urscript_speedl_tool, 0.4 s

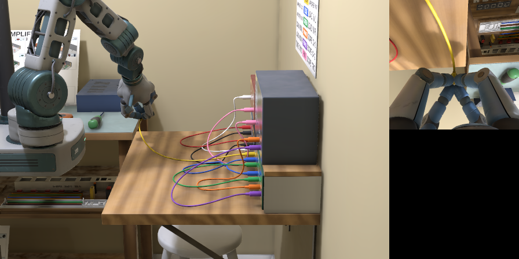R -172 521 1935, 8 80 60, -62 -43 65, 5, tips 0 -14 155, 14 0 155, 0 10 153, -10 0 153. Base. Camera 604, 0 29 96, 100 2 0

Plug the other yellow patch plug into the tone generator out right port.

speedl(in_tool([-0.092, -0.067, -0.046, 0.33, -0.24, 0.54]), a=5)
rq_move(255)
set_thumb([0.000, 0.001, 0.001])
set_index([0.000, 0.000, -0.002])
set_middle([0.000, -0.003, -0.001])
set_ring([0.003, 0.000, -0.001])
set_base([0.000, 0.000, 0.000])
